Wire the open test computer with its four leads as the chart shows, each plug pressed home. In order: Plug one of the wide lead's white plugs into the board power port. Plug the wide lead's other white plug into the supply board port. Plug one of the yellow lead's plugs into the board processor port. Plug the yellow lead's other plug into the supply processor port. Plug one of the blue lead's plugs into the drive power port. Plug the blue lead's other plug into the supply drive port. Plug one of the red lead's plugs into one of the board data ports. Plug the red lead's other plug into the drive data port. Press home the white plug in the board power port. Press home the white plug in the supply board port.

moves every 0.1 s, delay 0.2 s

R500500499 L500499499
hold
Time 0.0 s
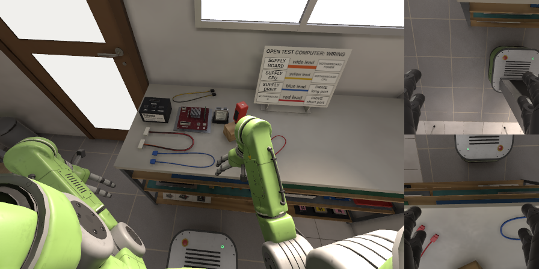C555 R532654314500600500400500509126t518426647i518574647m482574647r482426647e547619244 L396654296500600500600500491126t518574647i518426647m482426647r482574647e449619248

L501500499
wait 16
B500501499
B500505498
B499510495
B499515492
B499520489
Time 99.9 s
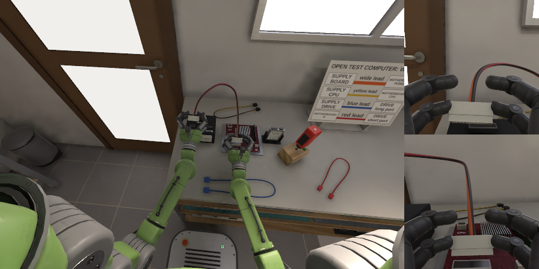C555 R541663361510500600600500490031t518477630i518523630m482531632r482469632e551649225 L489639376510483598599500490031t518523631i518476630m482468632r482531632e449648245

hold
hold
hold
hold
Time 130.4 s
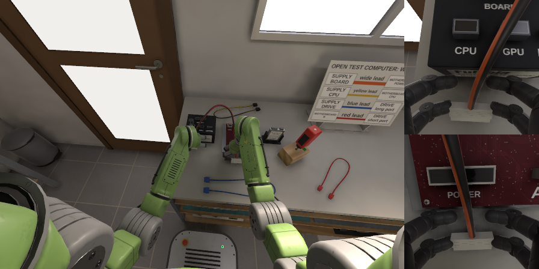C555 R540686344501600502600500490031t518477630i518523630m482532632r482469631e546634267 L487676362505587550600500490031t518523631i518476630m482468632r482531631e455634260

R500500499
hold
hold
hold
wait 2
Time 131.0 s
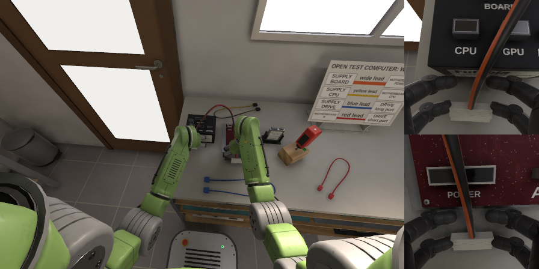C555 R540686344501600502600500491031t518477630i518523630m482532632r482469631e546634267 L487676362505587550600500490031t518523631i518476630m482468632r482531631e455634260

hold
hold
hold
hold
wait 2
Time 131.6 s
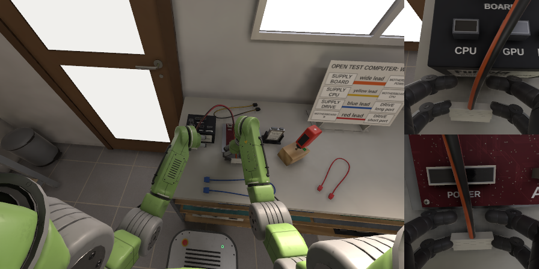C555 R540686344501600502600500490031t518477630i518523630m482532632r482469631e546634267 L487676362505587550600500490031t518523631i518476630m482468632r482531631e455634260

hold
hold
hold
hold
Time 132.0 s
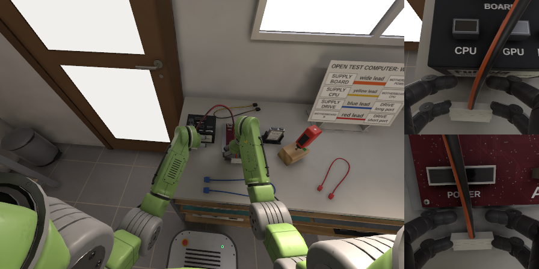C555 R540686344501600502600500490031t518477630i518523630m482532632r482469631e546634267 L487676362505587550600500490031t518523631i518476630m482468632r482531631e455634260

hold
hold
hold
hold
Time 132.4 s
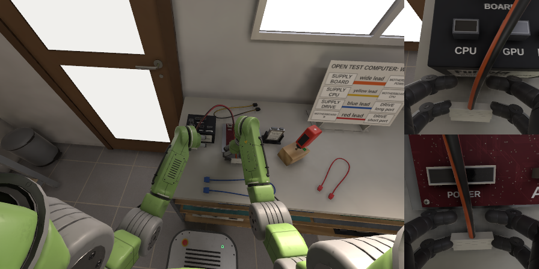C555 R540686344501600502600500490031t518477630i518523630m482532632r482469631e546634267 L487676362505587550600500490031t518523631i518476630m482468632r482531631e455634260

hold
hold
hold
hold
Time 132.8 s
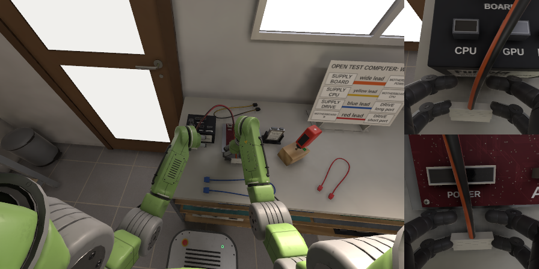C555 R540686344501600502600500490031t518477630i518523630m482532632r482469631e546634267 L487676362505587550600500490031t518523631i518476630m482468632r482531631e455634260

hold
hold
hold
hold
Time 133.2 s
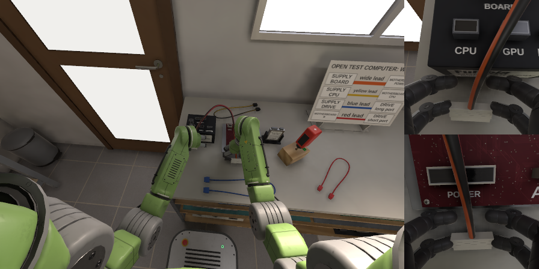C555 R540686344501600502600500490031t518477630i518523630m482532632r482469631e546634267 L487676362505587550600500490031t518523631i518476630m482468632r482531631e455634260

hold
hold
R500499500503500500500 L500499500502500500500
R500496500507500500500 L500499500505500500500
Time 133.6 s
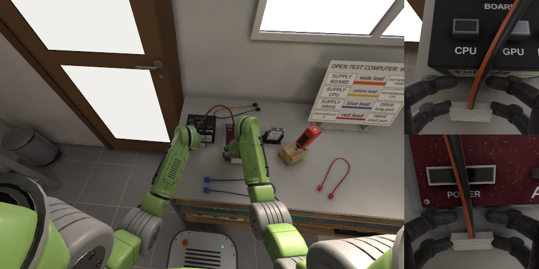C555 R540686344501600502600500490031t518477630i518523630m482532632r482469631e546634267 L487676362505587550600500490031t518523631i518476630m482468632r482531631e455634260

R501493501514500499500 L500497501510500499500
R501489502520500498500 L500495501515500498500
R501486502524500497500 L500493501518500498500
R500485502526500498500 L500492501520500498500
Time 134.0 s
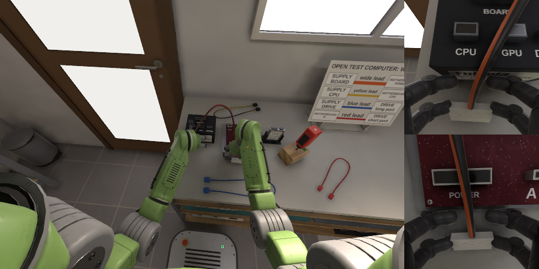C555 R541684345502599515600500490031t518477630i518523630m482532632r482469631e546636262 L487675363506581558600500490031t518523631i518476630m482468632r482531631e454635257

R501485502527500498500 L500492501520500498500
R502484504527500498500 L500492501520500498500
R502484504527500497500 L500492501520499498500
R502484504527500497500 L500491500521499498500
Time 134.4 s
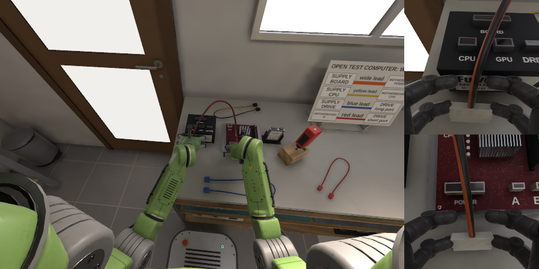C555 R541678348505587549600500491031t518477630i518523630m482532632r482469631e547641245 L487672365508563577600500490031t518523631i518476630m482468632r482531631e450638248

R502483503527500498500 L500490498520500498500
R503483503528500498500 L500488498520500498500
R504483503528500498500 L500486498520500498500
R504484504528500497500 L501486498520500498500
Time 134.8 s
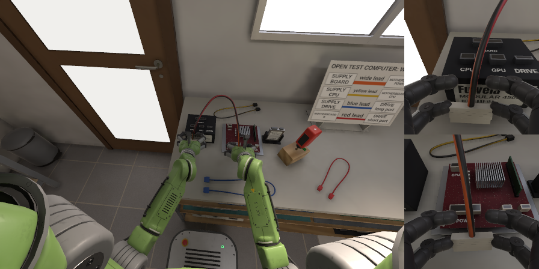C555 R542670350507563577600500490031t518477630i518523630m482532632r482469631e550643229 L487667365509539592600500491031t518523631i518476630m482468632r482531631e446641240

R504484505527500497500 L501485498520500498500
R504484505527500497500 L502484499519500498500
R503485505523500498500 L502485501516500499500
R502488505519500498500 L502486503513500499500
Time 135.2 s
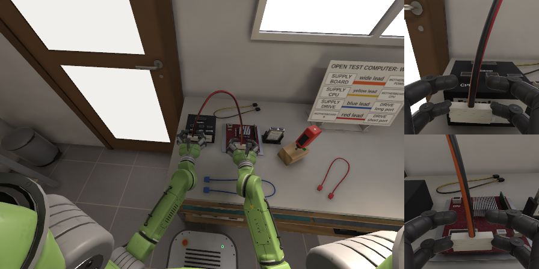C555 R544662353510531595600500490031t518477630i518523630m482532632r482469631e552644219 L487661365509513599600500491031t518523631i518476630m482468632r482531631e444644237

R503489506518500498500 L502486503512500498500
R503488507516500498500 L502486504510500498500
R503485508515500499500 L503485507508500499500
R504483510515500499500 L503484509507500500500
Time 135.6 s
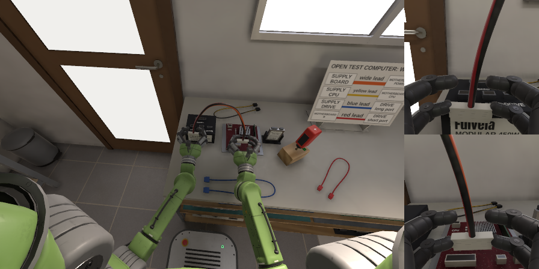C555 R545657355510504599600499490031t518477630i518523630m482532632r482469631e552646217 L488655366510494599600500490031t518523631i518476630m482468632r482531631e444647237

R505482514515500499500 L504483512506500500500
R506480520514500499500 L505482515504500499500
R507481525 L506485519500500499500
R507486527 L507489522495499500500
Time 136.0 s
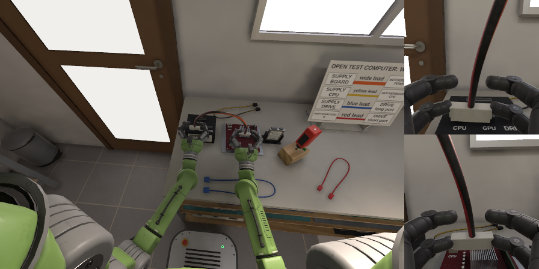C555 R547650360510483598599499490031t518477630i518523630m482532632r482469631e550648222 L490648370510485598600500490031t518523631i518476630m482468632r482531631e446648241

R507491525498499501500 L509495523491498501500
R505493521497499501500 L510499522487498501500
R504496514497500500500 L509503521486499501500
R503498508 L508504521487499501500
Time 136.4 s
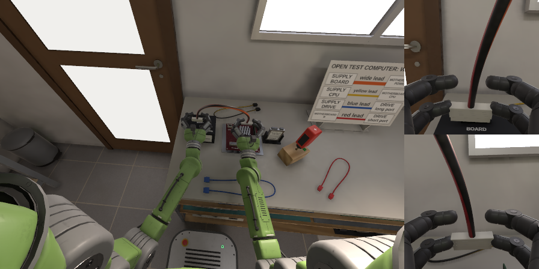C555 R550645371509480598600500491031t518477630i518523630m482532632r482469631e549650232 L493645380508493599600500492031t518523631i518476630m482468632r482531631e450647248

L505505518491500501500
R500499501 L503505515495500500500
L501504511498500500500
L501503506
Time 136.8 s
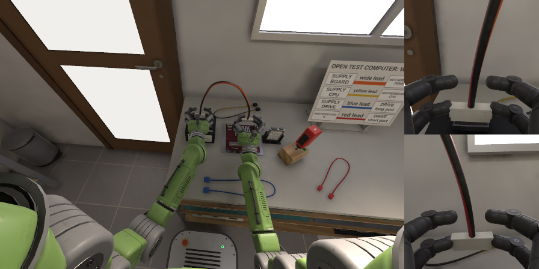C555 R551644375509482598600500490031t518477630i518523630m482532632r482469631e548650236 L496647388507508599600500493031t518523631i518476630m482468632r482531631e455644257

L500501502
R500499498
hold
hold
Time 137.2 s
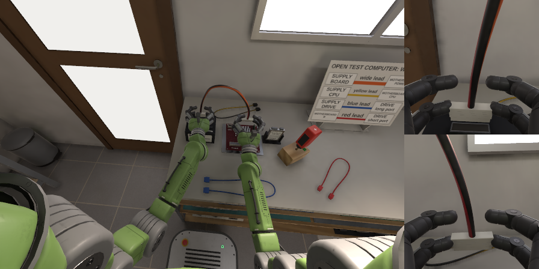C555 R551644375509482598600500490031t518477630i518523630m482532632r482469631e548650236 L496648391507509599600500493031t518523631i518476630m482468632r482531631e456643260

hold
hold
hold
hold
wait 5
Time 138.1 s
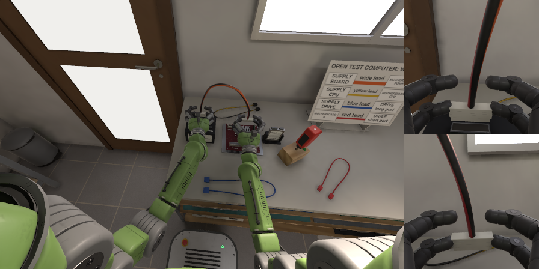C555 R551644375509482598600500490031t518477630i518523630m482532632r482469631e548650236 L496648391507509599600500493031t518523631i518476630m482468632r482531631e456643260

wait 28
L500502500499501499500
L500505500499501498500
L499508500
L499508500499500499500
L499506500
L500504499
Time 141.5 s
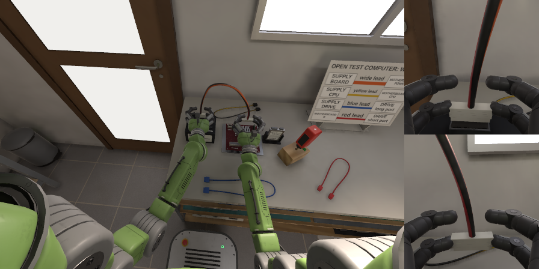C555 R551644375509482598600500490031t518477630i518523630m482532632r482469631e548650236 L496650391508510599600498492031t518523631i518476630m482468632r482531631e456643260

L500503499
L500502499
L500502499
L500502498
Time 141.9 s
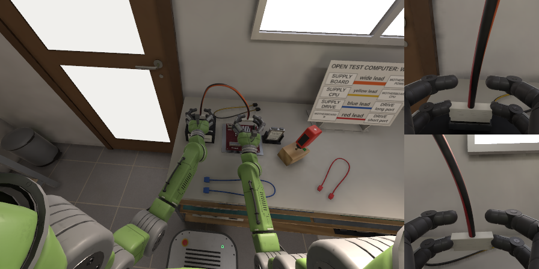C555 R551644375509482598600500490031t518477630i518523630m482532632r482469631e548650236 L496653391508511599600498492031t518523631i518476630m482468632r482531631e456644260

L499502498
L499502498
L499502497
hold
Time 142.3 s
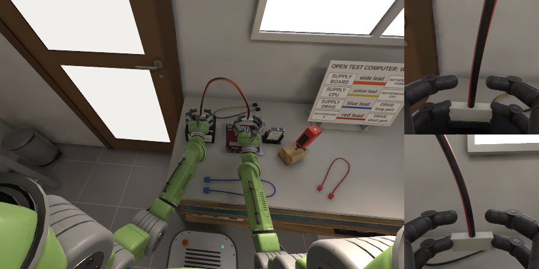C555 R551644375509482598600500490031t518477630i518523630m482532632r482469631e548650236 L497653391508510599600498492031t518523631i518476630m482468632r482531631e456644260

hold
L499502498
L500503498
L500505499
